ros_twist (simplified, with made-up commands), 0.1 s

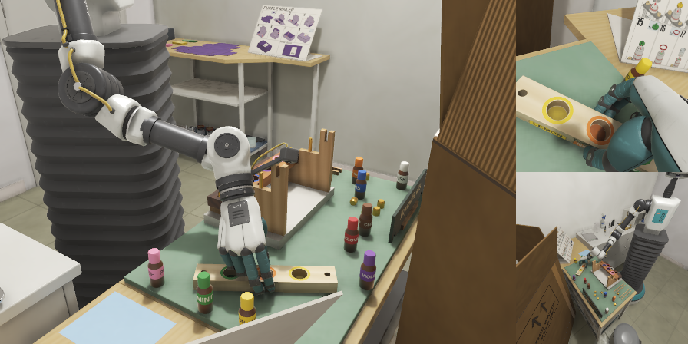R 429 -558 31, 26 0 -97, 1 -100 0, 39, tips 15 19 124, 23 74 125, 6 73 126, -10 41 64, -21 39 57. Base. Camera 440 -1154 513, -3 90 -43, 100 4 0

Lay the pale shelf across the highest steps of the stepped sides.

twist: {linear: {x: 0.003, y: -0.008, z: 0.061}, angular: {x: 0.00, y: 0.00, z: 0.00}}
gripper: {position: 0.024}
thumb: {thumb_x: 0.000, thumb_y: 0.000, thumb_z: 0.000}
index: {index_x: -0.009, index_y: -0.014, index_z: -0.011}
middle: {middle_x: 0.001, middle_y: -0.010, middle_z: -0.010}
ring: {ring_x: 0.000, ring_y: 0.000, ring_z: -0.014}
little: {little_x: 0.000, little_y: 0.011, little_z: -0.022}
cmd_vel: {linear: {x: 0.000, y: 0.000}, angular: {z: 0.00}}
